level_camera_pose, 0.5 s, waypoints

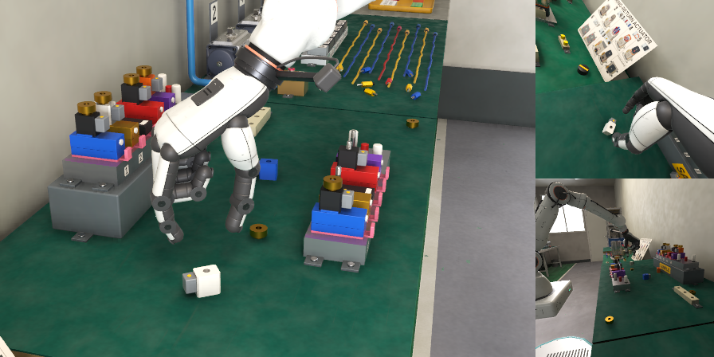R -72 417 777, 1 100 0, -94 1 -35, 33, tips 21 29 177, 21 104 178, 9 62 106, -14 57 94, -31 56 85. Base. Camera 517, 1 41 91, 100 -2 0
R482604444501600500406501465033t500500500i500500500m500500500r500500500l500500500 B500500500

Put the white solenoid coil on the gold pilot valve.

R481621443500600500407500463034
